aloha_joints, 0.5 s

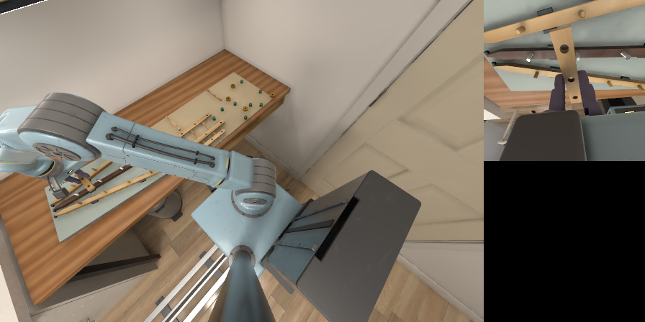R joints -40 52 1 69 -20 69 18, 552 412 983, 0 0 -100, 7 -100 0, 19. Torso joints 580. Base. Camera -17 140 1546, 30 -32 -90, -72 -69 0
[-0.691, 0.913, 0.015, 1.200, -0.352, 1.211, 0.307, 0.27, 0.580, 0.000, 0.000, 0.000]

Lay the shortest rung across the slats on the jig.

[-0.782, 1.127, -0.049, 0.800, -0.368, 1.428, 0.471, 0.00, 0.580, 0.000, 0.000, 0.000]
